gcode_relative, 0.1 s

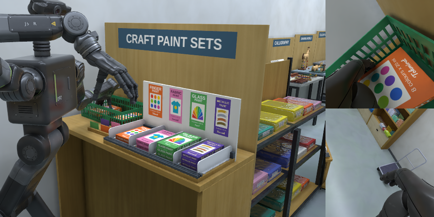R 381 -325 405, 0 0 -100, 100 0 0, 96, tips 15 -12 123, 21 106 124, 4 106 125, -13 107 122, -28 104 102. L -30 816 34, 1 0 -100, 80 -60 1, 96, tips 16 16 120, 21 -113 119, 4 -113 121, -12 -112 118, -29 -106 101. Base. Camera 639 -1174 613, -13 96 -26, 99 14 2

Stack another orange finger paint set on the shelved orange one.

G4 P0
